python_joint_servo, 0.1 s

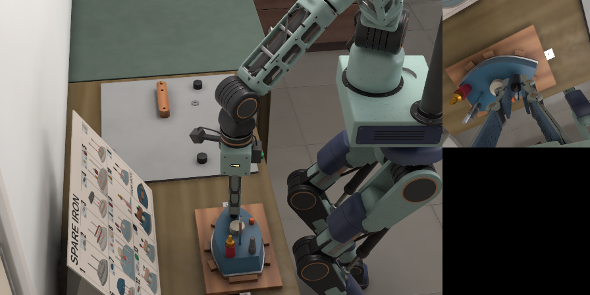R joints -68 35 -28 101 20 50 33, 377 358 889, 0 -1 -100, -5 -100 1, 16. Torso joints 321. Base. Camera 420 1418 1988, -1 -75 -66, -100 1 1
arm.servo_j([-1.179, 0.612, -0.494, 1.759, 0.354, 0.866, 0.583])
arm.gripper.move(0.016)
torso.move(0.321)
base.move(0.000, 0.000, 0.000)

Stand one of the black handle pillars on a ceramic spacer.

arm.servo_j([-1.178, 0.615, -0.492, 1.759, 0.355, 0.865, 0.582])
arm.gripper.move(0.026)
